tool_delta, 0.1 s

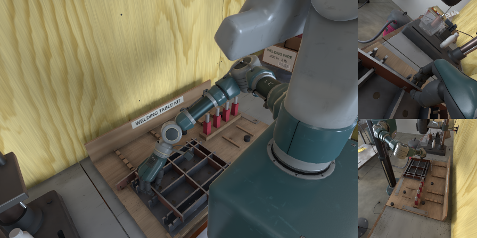R -133 674 456, -7 99 -8, -71 -10 -70, 7, tips 16 36 124, 24 58 125, 7 59 125, -10 41 59, -21 38 56. Base. Camera 749, -4 62 79, 100 6 0

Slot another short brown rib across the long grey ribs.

R500500500500500500499t499501500i500498500m500498500r500499505l500501503 B500500500
